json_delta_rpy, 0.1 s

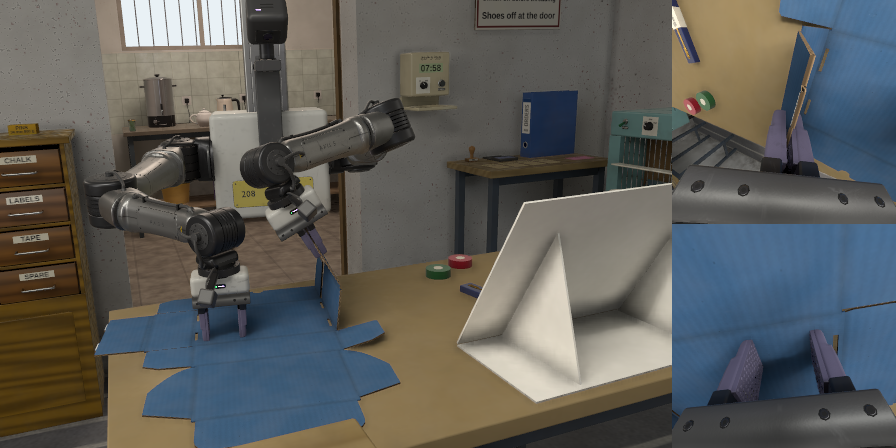R 653 -126 15, 0 0 -100, 2 -100 0, 50. L 600 48 132, -2 47 -88, 2 -88 -47, 2. Base. Camera 1623 -72 431, -96 15 -24, 16 99 -3

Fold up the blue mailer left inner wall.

{"left": {"position": {"x": 0.2, "y": 7.5, "z": 0.2}, "rotation": {"roll": -2.1, "pitch": 0.1, "yaw": 0.0}, "grip": 0.45}}
